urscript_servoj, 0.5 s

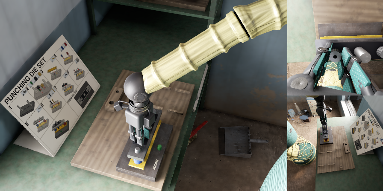R joints 162 1 25 109 -10 -55 -135, 623 -10 192, 0 0 -100, -25 -97 0, 25. Torso joints 494. Camera 354 596 1080, 27 -64 -72, -93 -37 -1
servoj([2.8340, 0.0096, 0.4448, 1.9080, -0.1741, -0.9643, -2.3644])
rq_move(199)
set_torso([0.494])

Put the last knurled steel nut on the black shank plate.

servoj([2.8709, -0.1028, 0.3508, 1.9152, -0.0001, -0.9376, -2.0463])
rq_move(224)
